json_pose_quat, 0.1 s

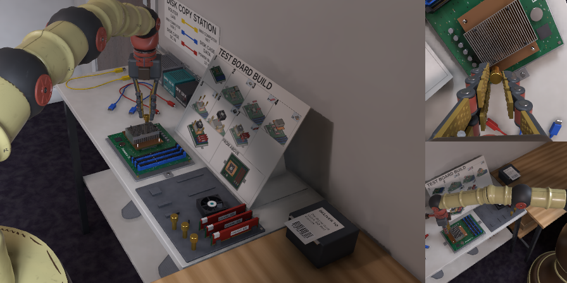R 658 585 79, 0 1 -100, -83 55 1, 18. Camera 42 -562 830, 51 67 -55, 81 -58 4
{"arm": {"position": [0.658, 0.585, 0.079], "rotation": [0.000, 0.473, -0.881, -0.005], "gripper": 0.018}}

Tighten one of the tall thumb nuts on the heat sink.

{"arm": {"position": [0.657, 0.583, 0.080], "rotation": [0.001, 0.473, -0.881, -0.004], "gripper": 0.031}}
